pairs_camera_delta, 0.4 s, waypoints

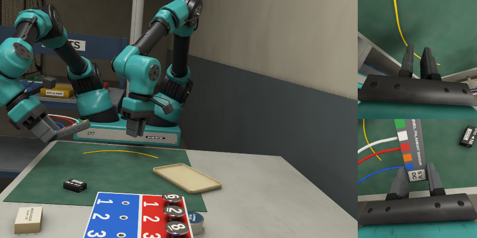R -336 37 905, 64 72 25, 11 23 -97, 34. L -134 39 1059, -17 97 19, -58 6 -81, 16. Camera 347, 10 -97 -20

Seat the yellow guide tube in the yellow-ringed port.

R: position x=+1 y=+0 z=+0 rotation rx=+0.0 ry=+0.1 rz=+0.0 grip=-34 | L: position x=+30 y=+49 z=+32 rotation rx=+2.4 ry=-12.6 rz=-6.4
